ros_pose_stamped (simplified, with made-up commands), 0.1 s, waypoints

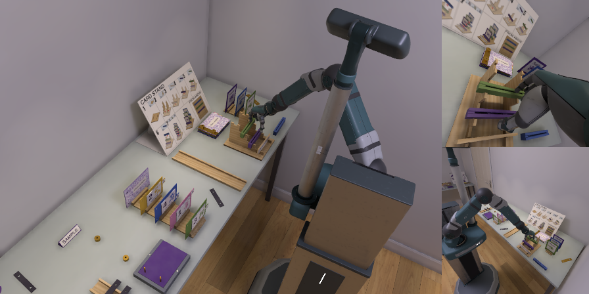R 364 519 129, 0 0 -100, 53 85 0, 49, tips 15 3 125, 15 90 126, 7 44 75. Base. Camera -969 124 1279, 66 28 -69, 45 -89 7
pose: {position: {x: 0.3639, y: 0.5186, z: 0.1290}, orientation: {x: -0.275, y: -0.961, z: 0.002, w: 0.001}}
gripper: {position: 0.0487}
thumb: {thumb_x: 0.0154, thumb_y: 0.0030, thumb_z: 0.1247}
index: {index_x: 0.0154, index_y: 0.0900, index_z: 0.1256}
middle: {middle_x: 0.0065, middle_y: 0.0436, middle_z: 0.0747}
base: {forward: 0.0000, left: 0.0000, turn_left: 0.000}

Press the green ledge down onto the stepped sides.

pose: {position: {x: 0.3638, y: 0.5188, z: 0.1196}, orientation: {x: -0.272, y: -0.962, z: -0.002, w: -0.003}}
gripper: {position: 0.0486}
thumb: {thumb_x: 0.0150, thumb_y: 0.0031, thumb_z: 0.1247}
index: {index_x: 0.0153, index_y: 0.0907, index_z: 0.1253}
middle: {middle_x: 0.0061, middle_y: 0.0439, middle_z: 0.0754}
base: {forward: -0.0006, left: 0.0000, turn_left: 0.000}
